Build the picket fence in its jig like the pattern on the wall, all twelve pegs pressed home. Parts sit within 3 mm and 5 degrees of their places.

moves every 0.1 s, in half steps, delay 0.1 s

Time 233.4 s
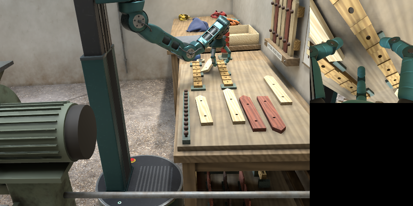C524 R584631684509600499536496407078t500452652i541524653m459524652e533601638

R459498620496518489500
R461500615498518488500
R463504608499516485500
R469508588499514485500
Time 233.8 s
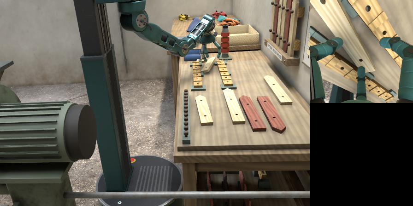C524 R575631709517598494522490403079t500452652i541524653m459524652e525598653

R478514561500510487500
R489516534
R496510512
R501502502501500497500
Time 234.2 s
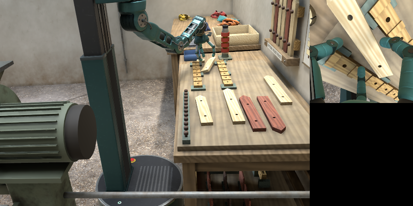C524 R571634721523597492515488402079t500452652i541524653m459524652e519596661

hold
R499500498500500500500
hold
hold
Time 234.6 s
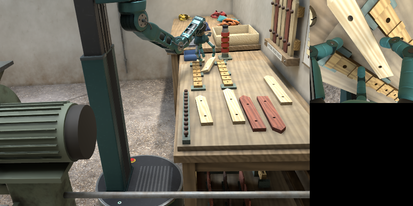C524 R571634721524597492515488402079t500452652i541524653m459524652e519597661

hold
R501500497
hold
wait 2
R504520500
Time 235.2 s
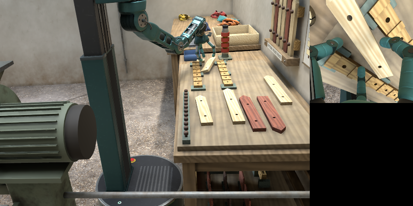C524 R571634720524597492515488402079t500452652i541524653m459524652e519597661

R508538499498500501500
R508542499
R508534499
R506526498
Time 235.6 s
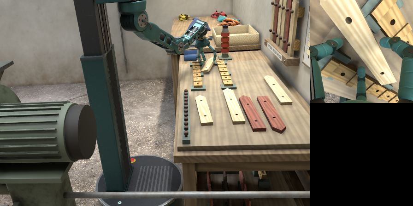C524 R573641720523597491515487402079t500452652i541524653m459524652e519597660

R505518496
R502510499
hold
hold
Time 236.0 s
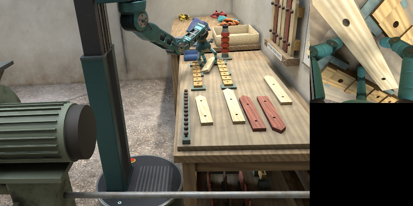C524 R574644720523597491515487402078t500452652i541524653m460523652e519597659

R498500501t500503500i498499500m502499500
R498500501500500500500t500508500i493496500m507496500
Rt500512500i490494500m510494500
Rt500512500i489494500m510494500
Rt500512500i501500500m499500500
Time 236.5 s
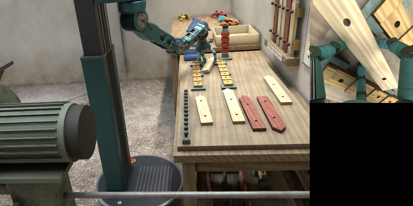C524 R573644720523597491516487402065t500460653i538522653m466520653e519597660

Rt500513500
Rt500507500i497498499m501499500
Rt500500499i489494498m507496499
Rt500501497i483491496m512493497
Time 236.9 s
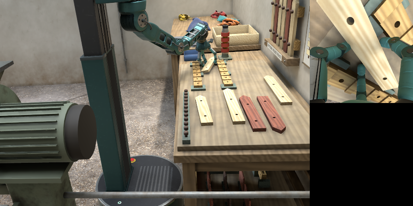C524 R573644720523597491515487402061t500469654i541524653m466520653e519597660

Rt500505497i481490495m513493496
Ri482491496m510495497
Rt500506498i484492496
Ri484492496m508496497
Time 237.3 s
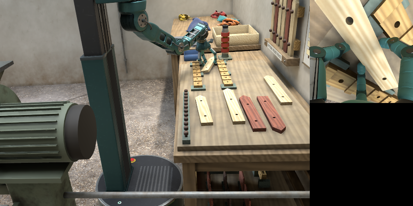C524 R574644720523597491515487402057t500468652i539523653m471517652e519597659

Ri484492497m509497498
Ri484492497m508497498
Rm508498498
Ri484492496m508498498
R500498500i484492496m508499498
R500496500i484492496m509499498
Ri484492496m509499498
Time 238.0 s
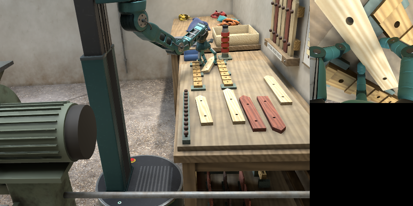C524 R574644720523597491515487402056t500469651i540523653m472516652e519597660

Ri484491496m509499498
Rt501504499m509500498
Rm509500498
R500482500t501504499m509500498
R500448500t501504499m509500498
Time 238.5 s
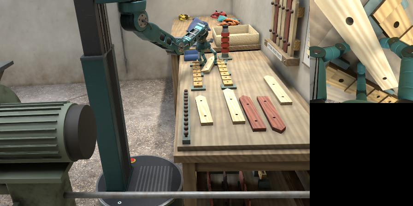C524 R574644720523597491515487402057t500469651i540523653m472516652e519597660

R494426502500490506500t501504499m509501498
R484426504499474522500t501504499m509501498
R475436503500460528500m509501498
R470446500502452527500m509501498
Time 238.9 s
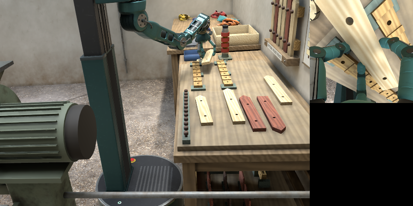C524 R571629721515599494529490405057t500469652i540523653m472516652e523591661

R467464502503446525500m509501498
R463478505503442518500m509501498
R460494508502442512500m509501498
R456508514503442507500m509501498
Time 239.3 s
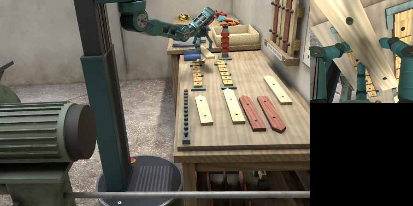C524 R563623722501600498566498425057t500469652i540523653m472516652e529580663

R459516517503442503500m509501498
R466520517503442497500m509501498
R477516519505442490500m509501498
R490514519506444483500m509501498
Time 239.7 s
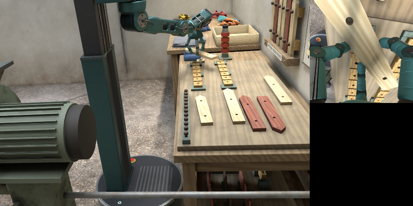C524 R555627725501600501591499460057t500469652i540523653m472516652e527574668

R505506519509446479500m509501498
R517500517511446477500m509501498
R528490517511446477500m509501498
R534486517512446474500m509501498
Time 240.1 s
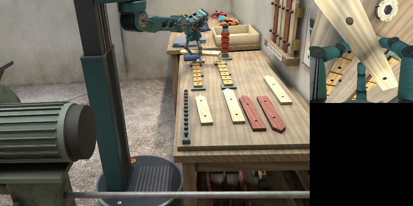C524 R557628729514598511599486499057t500469652i540523653m472516652e525569671

R537480514512446474500m509501498
R536482510510448475500m509501498
R536478510508446476500m509501498
R534480506504446477500m509501498
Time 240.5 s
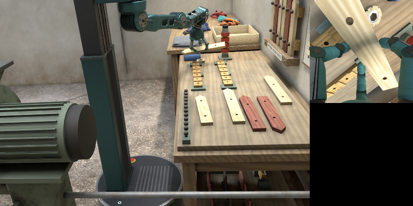C524 R566624733524593527588467535057t500469652i540523653m472516652e525565672

R533478503500444477500m509501498
R529480498498444477500m509501498
R522484492495444481500i484490496m509502498
R520488486492444484500i484490496m509502498
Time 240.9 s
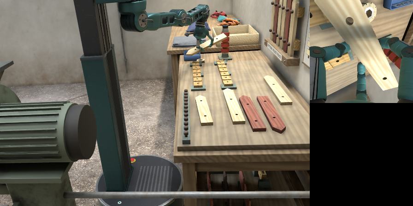C524 R572620733526589538560455566057t500469652i540523653m472516652e526561672

R517490483488444485500i484490496m509502498
R513492478484444487500i484490496m509502498
R509496473481444490500i484490496m509502498
R507500467478444491500i485490496m509502498
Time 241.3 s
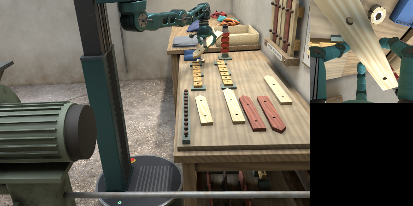C524 R576618729518590539522458588057t500469652i540523653m472516652e526561672

R506500466476446494500i485490496m509502498
R504502464475446496500i485490496m509502498
R503502463473448497500i485490496m509502498
R501504463471448498500i485490496m509502498
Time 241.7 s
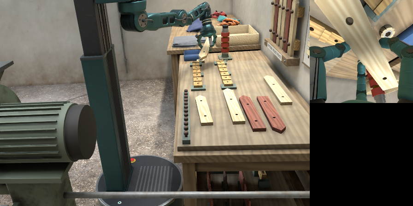C524 R577619721508596527482474595057t500469652i540523653m472516652e527562672

R501506468472446500500i485490496m509502498
R500506472474446499500i485490496m509502498
R501508478478446499500i485490496m509502498
R501512487480444499500i485490496m509502498
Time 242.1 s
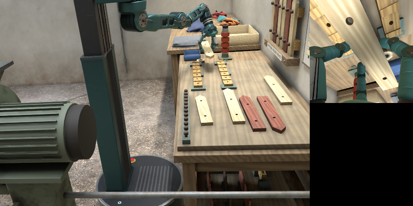C524 R577620714502600509446493584057t500469652i540523653m472516652e525565672

R501514497485442499500i485490496m509502498
R501514508489442500500i485490496m509502498
R501512515496442500500i485490496m509502498
R501510519500440500500i485490496m509502498
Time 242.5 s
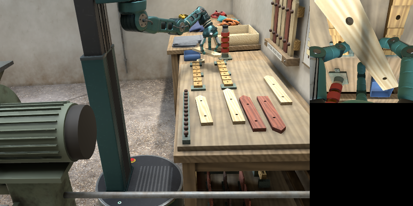C524 R577623714500600499415501553057t500469652i540523653m472516652e522573672

R501508519501440502500i485490496m509502498
R503506518503440503500i485489496m509502498
R506506515504442505500i485489496m509502498
R507510512504442505500i485489496m509502498
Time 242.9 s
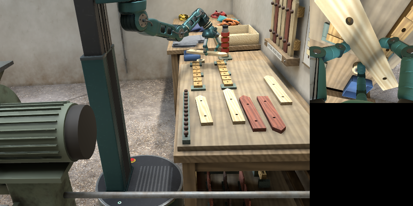C524 R578625718499600500401499511057t500469652i540523653m472516652e521581670

R508516510505442502500i485489496m509502498
R505528509504444500500i485489496m509502498
R505534509503452501500i485489496m509502498
R502534506503464501500i485489496m509502498
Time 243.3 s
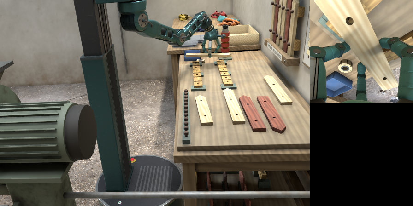C524 R579630720497600501405497470057t500469652i540523653m472516652e522586666

R501524502502478499500i485489496m509502498
R500512500i485489496m509502498
Ri485489496m509502498
Ri485489496m509502498
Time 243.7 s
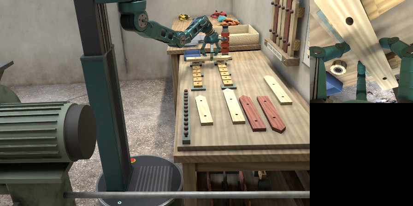C524 R579635721497600502410498457057t500469652i540523653m472516652e522589664

Ri485489496m509502498
R499504498506500500500i485489496m509502498
R499512496518500497500i485489496m508502498
R500516496522500496500i485489496m508502498
R499516496516500496500i485489496m509502498
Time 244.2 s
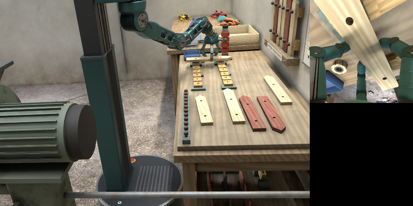C524 R579636721497600508410501457057t500469652i540523653m472516652e521593661

R499512496i485489496m509502498
R499508492i485489496m509502498
R500504494494500502500i485489496m509502498
R500506500486500503500i485489496m508502498
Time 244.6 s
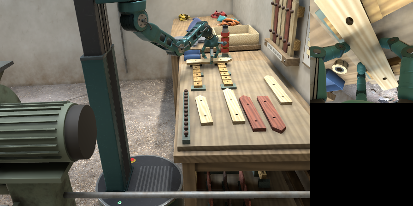C524 R579638720499599515410506457057t500469652i540523653m471516651e520599658

R500506504482500503500i485489496m508502498
R500506506482500503500i485489496m509502498
R500502504487500500500i485489496m509502499
Ri485489496m508502499
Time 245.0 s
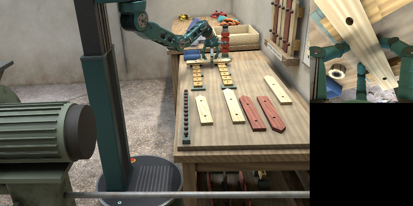C524 R579640721497600503410499457057t500469652i540523653m471516651e521592662

R500498500i485489496m508502498
Ri485489496m509502498
Ri485489496m509502498
R500500500t500502499i492494498m504501499
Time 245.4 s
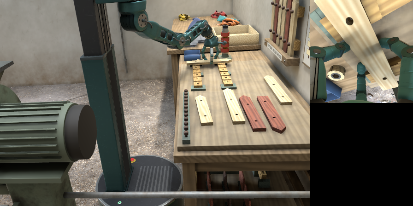C524 R579640721498600501410498457057t500469652i540523653m471516651e521591663

Rt500501500i499500500m500500501
R499500498t500499500i501500500m499501500
Rt500498500i501500500m498501500
Rt500497500i501501500m498501500
Rt500497500i502501500m497502500
Rt500487500i507504499m489506500
Rt500487501i506504500
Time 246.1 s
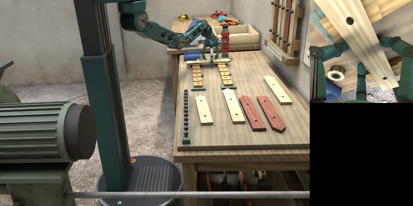C524 R579640721498600501410498457063t500466652i542525653m469518652e521591663

Ri503502500
Rt500491501i499500500
Rt500491501i497498500m498501501
Rt500490501i496498500
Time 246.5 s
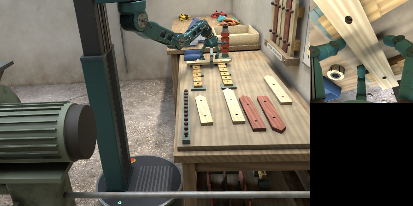C524 R579640721497600501410498457079t500458652i547527653m459524652e521591663

Rt500489501i496498500
Rt500488501i496498500
Rt500488501
R506502498t500487501
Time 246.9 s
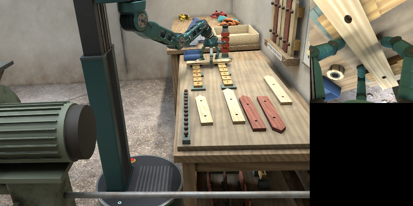C524 R578640721497600501410498457078t500456652i543525653m458524653e521591663

Rt500487501
Rt500486501
Rt500486501
R507502497t500485501
Rt500485500
Rt500484500
